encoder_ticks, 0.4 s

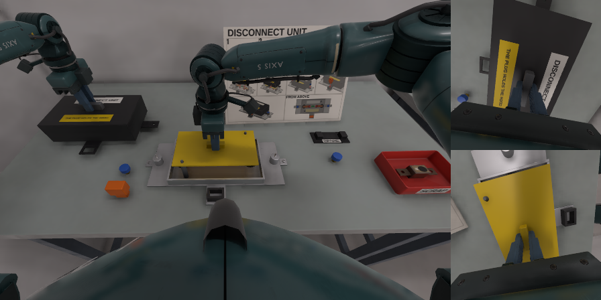R joints 100 8 -106 86 -79 77 -15, 445 26 84, -1 -1 -100, -100 -2 1, 13. L joints 96 42 -105 47 -80 85 -85, 592 420 98, 0 1 -100, 100 2 0, 16. Torso joints 401. Base. Head 0 50. Camera 106 0 459, 64 0 -77, 0 -100 0
3184,2137,846,3031,1150,2924,1878,13,3136,2525,858,2586,1139,3016,1085,16,401,0,0,2048,2047,2617

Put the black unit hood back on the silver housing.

3181,2137,845,3032,1149,2922,1877,0,3146,2531,858,2606,1138,3022,1099,8,401,0,0,2048,2047,2617
